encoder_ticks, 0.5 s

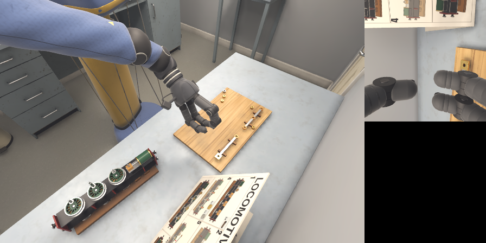R joints 92 69 -127 122 -17 -63 -50, 756 -473 170, 77 -27 -58, -53 25 -81, 18, tips 0 -21 158, 15 19 160, -15 20 160. Torso joints 919. Camera 819 -808 633, -27 55 -79, 92 39 -3
3100,2833,604,3441,1859,1327,1484,18,0,-21,158,15,19,160,-15,20,160,919

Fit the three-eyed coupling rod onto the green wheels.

3069,2696,676,3378,1773,1393,1633,18,0,-21,159,15,20,160,-15,19,160,919
